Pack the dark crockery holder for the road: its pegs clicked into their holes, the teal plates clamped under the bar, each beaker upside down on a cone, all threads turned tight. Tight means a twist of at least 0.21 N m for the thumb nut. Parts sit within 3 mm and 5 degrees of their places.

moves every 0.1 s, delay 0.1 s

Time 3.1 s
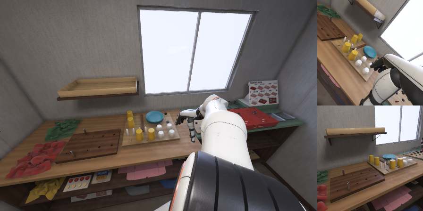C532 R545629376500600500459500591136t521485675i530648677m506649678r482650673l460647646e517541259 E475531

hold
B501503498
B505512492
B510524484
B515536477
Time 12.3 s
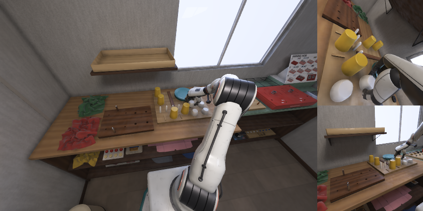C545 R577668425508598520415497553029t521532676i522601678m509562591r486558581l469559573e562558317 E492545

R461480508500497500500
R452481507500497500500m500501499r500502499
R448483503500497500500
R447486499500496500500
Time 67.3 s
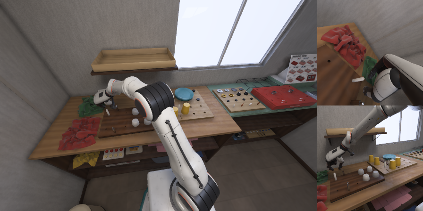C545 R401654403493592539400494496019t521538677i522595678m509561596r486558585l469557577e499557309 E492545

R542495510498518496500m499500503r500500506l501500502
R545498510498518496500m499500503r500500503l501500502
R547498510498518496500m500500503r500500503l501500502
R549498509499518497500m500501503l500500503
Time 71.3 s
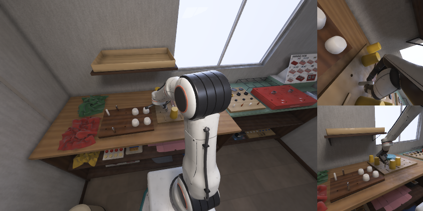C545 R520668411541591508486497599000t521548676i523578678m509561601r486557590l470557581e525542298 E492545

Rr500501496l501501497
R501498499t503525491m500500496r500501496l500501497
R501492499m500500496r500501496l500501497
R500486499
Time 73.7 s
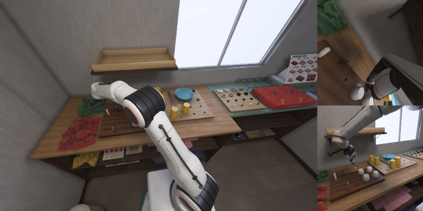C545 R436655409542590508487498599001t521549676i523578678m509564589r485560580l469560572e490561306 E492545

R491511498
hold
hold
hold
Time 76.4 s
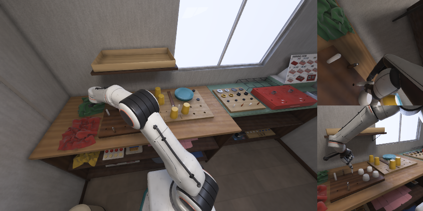C545 R430660409540591509486496599001t521549676i523578678m509564589r486561579l469560572e487563307 E492545

hold
R500506499499501500500
R500512498
R500512499
R501507499
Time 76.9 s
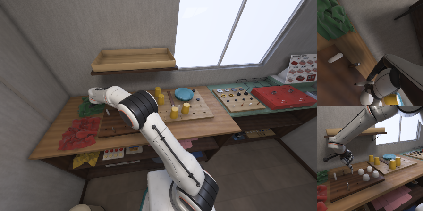C545 R430663408540591508487498599001t521549676i523578678m509564589r486561579l469560572e486565307 E492545

R501506499
R501506499
R501503499
hold
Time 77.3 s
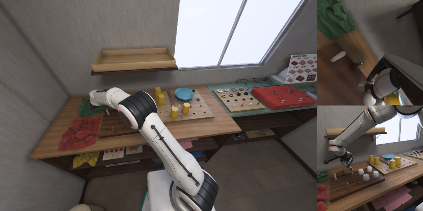C545 R430666409540591508487497599001t521549676i523578678m509564589r486561579l469560572e485566308 E492545

hold
R501506499
R501511499
R502513499
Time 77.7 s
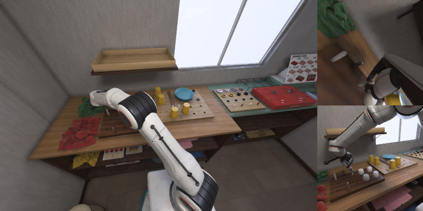C545 R429667409540591508487497599001t521549676i523578678m509564589r486561579l469560572e485566308 E492545

R502512498
R503513498
R503510498
R503505498t504524492
R503500498
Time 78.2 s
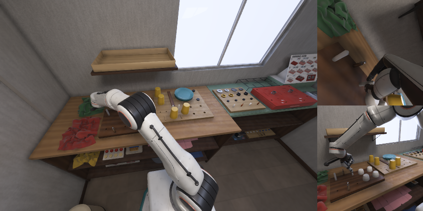C545 R429669409540591509486496599001t520549676i523578678m509564589r486561579l469560572e484567309 E492545

R503499499
hold
hold
R502499499t502518494i503481493
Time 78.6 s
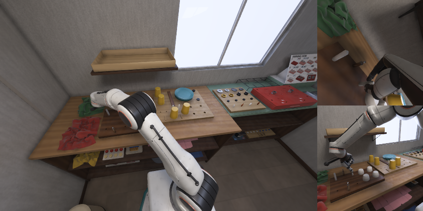C545 R429669409540591508486497599001t520549676i523578678m509564589r486561579l469560572e484567309 E492545

Rt501506498i501494498
R502498499t500499500i500501500
R502496499t500499500i500501500
R501489499t500499500i500502500
R503482499t500498500i500502500
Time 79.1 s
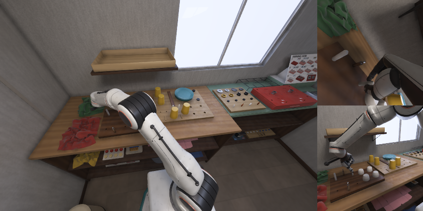C545 R430668408540591508487497599004t520547676i523580679m509564589r486561579l469560572e485567308 E492545

R510480499500502500500t500495500i499507500m500499502r500499502l500499502
R522485500500505501500t500489500i498516499m500501505
R536487502500510502500t501490500m500500507r500497509l501497507
R549487503500513503500t501495500i499509500m500496508r500498506l502496506
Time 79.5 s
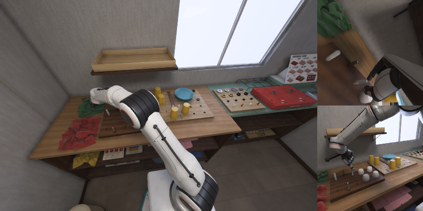C545 R434662408540592507490497599013t520541676i522587678m509564592r486560581l468559573e488563307 E492545

R555489504501515503500t501500500m500498509l501498507
R557491504501516502500r500500503l500500504
R556494505500516502500m499502505l500501504
R557495505500517502500m499500503r500500503
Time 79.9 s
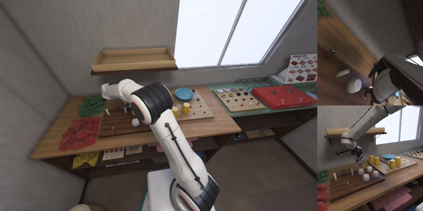C545 R456657409536593500511496599022t521537676i521597678m509562602r486558588l469556581e498555306 E492545

R557496505501517502500r500500503l501500502
R556497505501516502500m500500502r500500503
R558498505501517502500m500500501r500500503l501499501
R556498504501516502500r500499502
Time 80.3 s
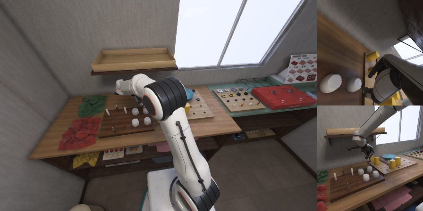C545 R480656411530595493536496593021t521537676i521597678m509562605r486558592l469556584e507551306 E492545

R557498503502516501500
R557498503502516501500
R556499503501515501500
R557499502501515501500
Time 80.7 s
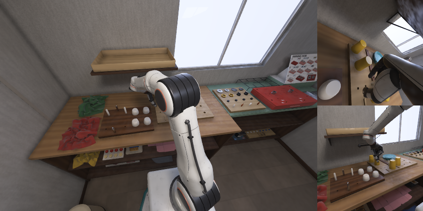C545 R503656412524596488557496582021t521537676i521597678m509562605r486557594l470555585e514549306 E492545

R556499501502515502500
R553499500502515502500
R542501499501512501500
R528503499501508500500
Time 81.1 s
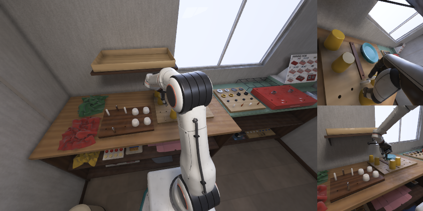C545 R527656413517598486575497567021t521537676i521597678m509562605r486557594l470555585e522548307 E492545

R513502499500504499500
R504501499
hold
R500499499
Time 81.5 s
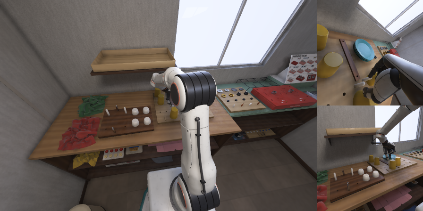C545 R534657412515598485579497561021t521537676i521597678m509562605r486557594l470555585e524548308 E492545

hold
hold
hold
R499499499
hold
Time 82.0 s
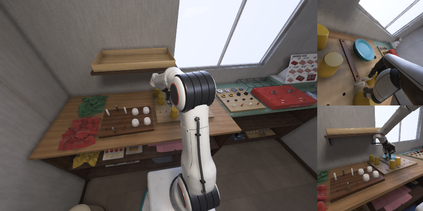C545 R534657412516598485579497561021t521537676i521597678m509562605r486557594l470555585e524548308 E492545

hold
hold
R501511501501500500500t500504501i500494500
R502523502
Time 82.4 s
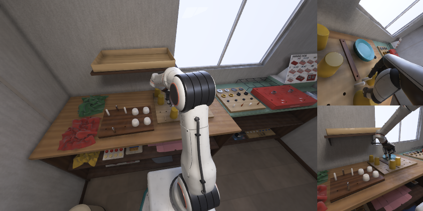C545 R534657413516598485579497561021t521537676i521597678m509562605r486557594l470555585e524548308 E492545

R502528501t500504500i500494500
R501523499t500506500i501494500
R500512498t500506500i501494500m499500500
R500504499t500505500i501493500
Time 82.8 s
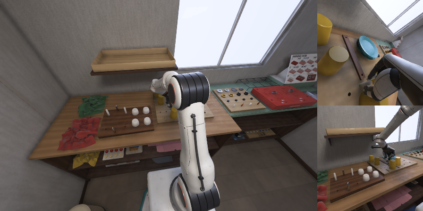C545 R534668413516598485579496561011t522543677i522589679m509562605r486557594l470555585e523551313 E492545

Rt500506500i501494500
R501499499t500506500i501494500
Ri500494500
Rt500504498i500495498m501500500
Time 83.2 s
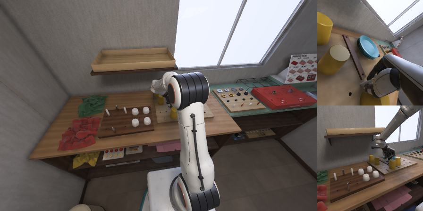C545 R534668413516598485579496561002t522549677i524583679m508562605r486557594l470555585e523551313 E492545

Rt501513495i501486494m501500497r500501497l500501497
Rt502523492i503478491m501500495r500500496l501500496
Rt503526491i504477491r500500496l501501496
Rm500500495r500500496l501501496
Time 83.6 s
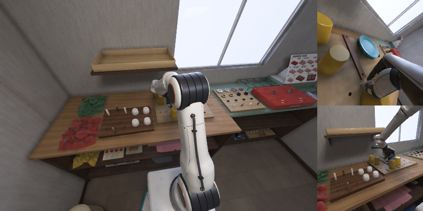C545 R534668413516598485579496561000t521550676i523580678m509562602r486557590l470556581e523551313 E492545

Rt503525491i504477491m500500496r500500496l501501496
Rm500500496r500501496
R500498499m500500496r500501496l500501497
R500492499m500500496r500501496l500501497
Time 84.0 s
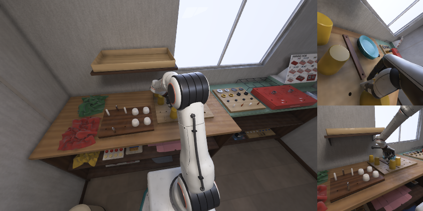C545 R534668413516598485579496561000t521551676i523580678m509562597r486557585l470557577e523551313 E492545

R500486500m500500496r499501496l500501497
R500484499m500500496r499501497l500501497
R497486498
R485489495500499500500m500501497r500502498l500501498
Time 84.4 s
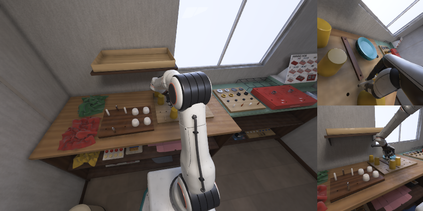C545 R534663413516598485579496561000t521551676i523580678m509562592r486558581l469558573e523550311 E492545

R471491492500498500500
R459493489500497500500
R452494486500497500500
R449493485500496500500
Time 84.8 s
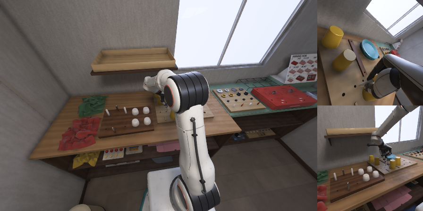C545 R520660410516598487577496563000t521551676i523580678m509563590r486560580l469559572e520549308 E492545

R447492484499496500500
R449493484499497501500
R449494484499497501500
R450494484499496501500
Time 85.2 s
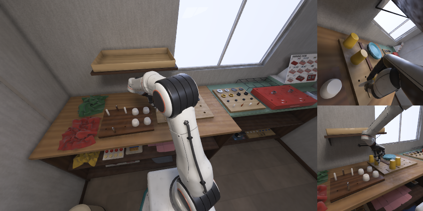C545 R497657404518598488574495567000t521551676i523580678m509563590r486560580l469559572e512549305 E492545

R448494483499496501500
R449494482499496501500
R450495482499496501500
R451497481500496501500
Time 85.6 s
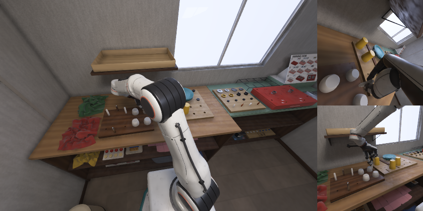C545 R474654397519598488570495572000t521551676i523580678m509563590r486560580l469559572e504551303 E492545

R451499481500496501500
R451501480499496501500
R451501480499496501500
R451502480499496501500
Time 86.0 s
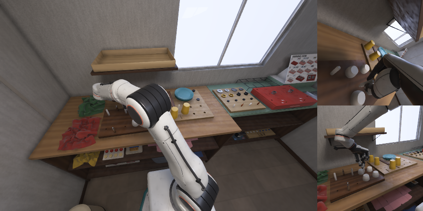C545 R452654389519598490565495576000t521551676i523580678m509563590r486560580l469559572e495555302 E492545

R450503479500496501500
R451504479500496501500
R451504478499496501500
R453504478499496501500
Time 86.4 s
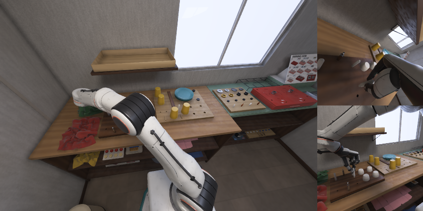C545 R430656380520598491561495579000t521551676i523580678m509563590r486560580l469559572e484562301 E492545

R453504478500496501500
R452504477500496501500
R454505477500496501500
R465505482500497501500
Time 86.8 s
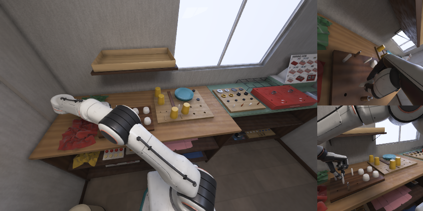C545 R409658371521597492556495583000t521551676i523580678m509563590r486560580l469559572e472573299 E492545

R477505487499498501500
R489502495
hold
R502499500
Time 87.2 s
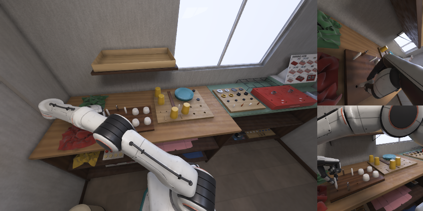C545 R400660367521597492554495584000t521551676i523580678m509563590r486560580l469559572e465582297 E492545

R502499499
R501500499501499501500
R501505498502499501500
R502509497502500501500
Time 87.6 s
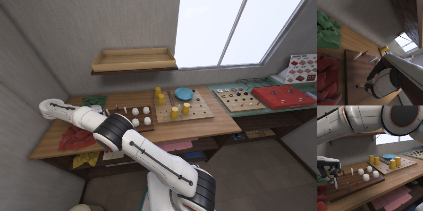C545 R400661367520598493553495584000t521551676i523580678m509563590r486560580l469559572e466581297 E492545

R502510498
R501507499
R501506500
R501505500
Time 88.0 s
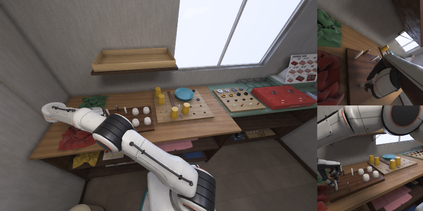C545 R400665367520598494554495584000t521551676i523580678m509563590r486560580l469559572e466581297 E492545

R502503499501500500500
hold
R501500499
hold
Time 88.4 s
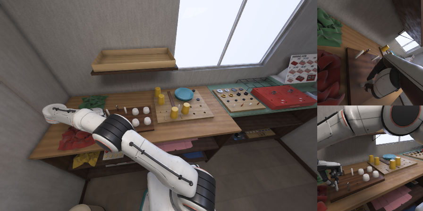C545 R400666367520598495554494584000t521551676i523580678m509563590r486560580l469559572e465581296 E492545

R501501500
R501506499
R501511499
R502512499
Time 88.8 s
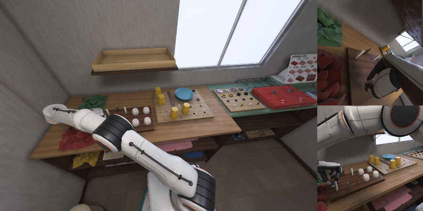C545 R399667367520598495554494584000t521551676i523580678m509563590r486560580l469559572e465581297 E492545

R502511499
R502512499
R502509499
R502504499
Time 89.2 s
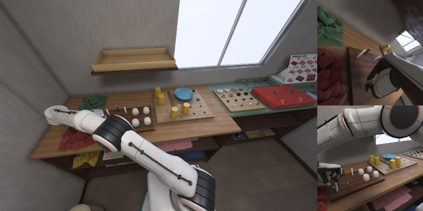C545 R399669367519598495553494584000t520551676i523580678m509563590r486560580l469559572e464582297 E492545

R502499499
R502498499
hold
hold
hold
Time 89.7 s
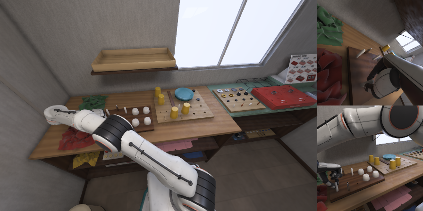C545 R400669367520598495553494584000t521551676i523580678m509563590r486560580l469559572e465582297 E492545

hold
R503499499
hold
R502499500
hold
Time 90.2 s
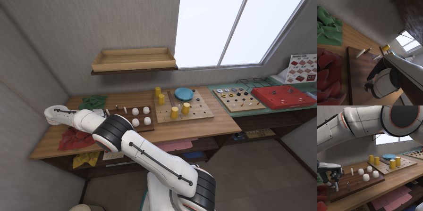C545 R400669367520598495553494584000t521551676i523580678m509563590r486560580l469559572e465581297 E492545

hold
Rt502518494i503482493r500501500
R502498499t501506498i501494498
R502497499t500499500i500501500r500499500
R501495499t500499500r500499500
R501484499t500499500i500502500
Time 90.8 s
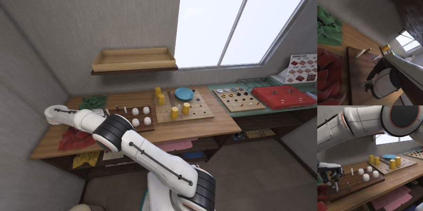C545 R400669367520598495554494584002t521549676i523581678m509563590r486560580l469559572e465581297 E492545

R503473499t500499500i500502500
R510468500t500495500i499506500m500499502r500500502l500499502
R519470502499501499500t500489500i498512500m500499507r500497504l501496504
R533476505498501499500i499512500m500499506r500498508l500499506
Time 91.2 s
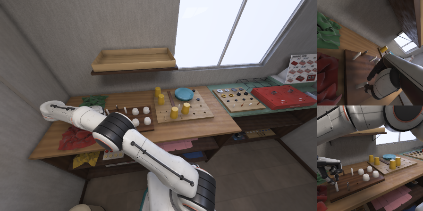C545 R402659367519598495553494584006t521547677i523584678m509563590r486560580l469559572e468577296 E492545

R543484508498501499500i499508500m499499511l501499504
R549491511498502498500t501498500r500500504l501499508
R551496514498503498500m500500507r500500503
R551499517498503498500r500500503
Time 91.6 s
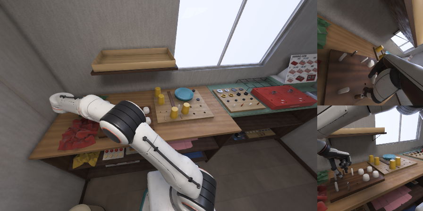C545 R418652370521598492555495583020t521537677i521596678m509561602r486557588l470556579e479564296 E492545

R552500519498502497500m500501502r500500503l500500502
R549500520498502497500r499500503
R549500522499502497500r499500503
R548499523499502497500m500500501
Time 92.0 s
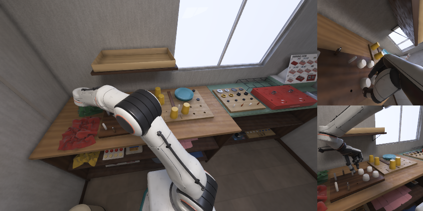C545 R440652378523597487558497582021t521537677i521597678m509562604r486557592l470555584e490556298 E492545

R548499523499503497500r500500501
R548499524499502498500
R548499523499502498500
R549497523499502497500
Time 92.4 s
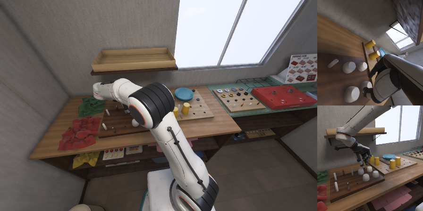C545 R461653388525596484560498580021t521537677i521597678m509562605r486557593l469555584e498553301 E492545

R549497522499502497500
R548496521499502498500
R550495522499502498500
R549495521
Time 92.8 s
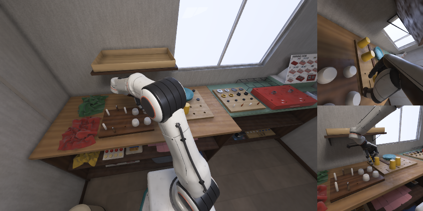C545 R482652397527594480563498578021t521537677i521597678m509562605r486557593l469555584e506551304 E492545

R549495520500501498500
R551495518500501497500
R550495517500501497500
R550497516500501498500
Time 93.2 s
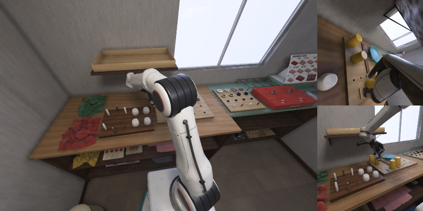C545 R504650406529593478564498577021t521537677i521597678m509562605r486557593l469555584e513550306 E492545

R551499515500501498500
R552502514500501498500
R552505511500501498500
R550510508500501498500
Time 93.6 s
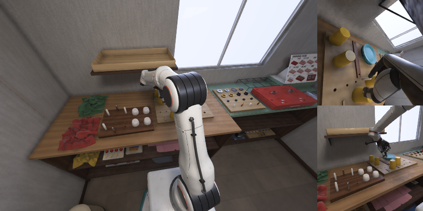C545 R526650412530592476565498576021t521537677i521597678m509562605r486557593l469555584e520549309 E492545

R548514506500501498500
R535516504
R523515502
R510509500
